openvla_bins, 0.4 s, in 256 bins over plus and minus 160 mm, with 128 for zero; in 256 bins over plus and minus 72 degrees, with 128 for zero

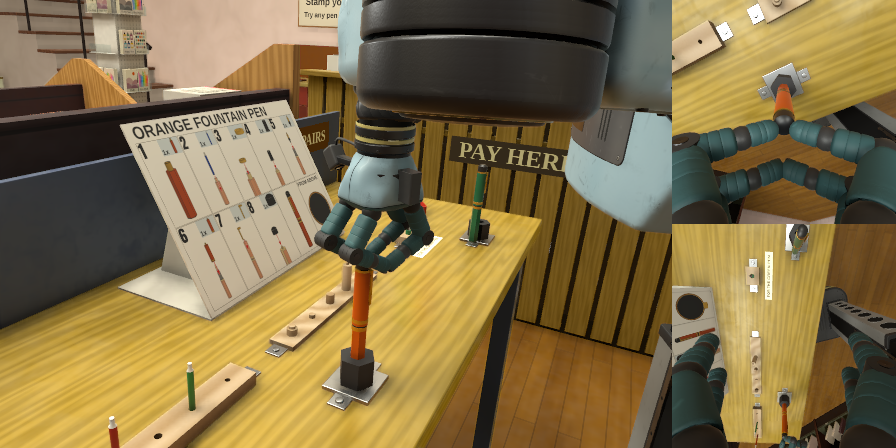R 210 -234 874, -4 94 34, 91 18 -38, 112, tips 19 -66 131, 19 66 131, -19 66 131, -19 -66 131. L 42 53 570, -4 94 34, 80 -17 58, 7, tips 19 12 109, 19 -12 109, -19 -6 107, -19 5 108. Base. Camera 397, 4 -94 -34

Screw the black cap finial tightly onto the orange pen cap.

128 128 128 128 128 128 255 128 128 128 128 128 128 128 128 128 128 128 128 116 128 127 124 209 158 0 128 128 128 128 128 128 128 128 128 128 128 128 128 128 128
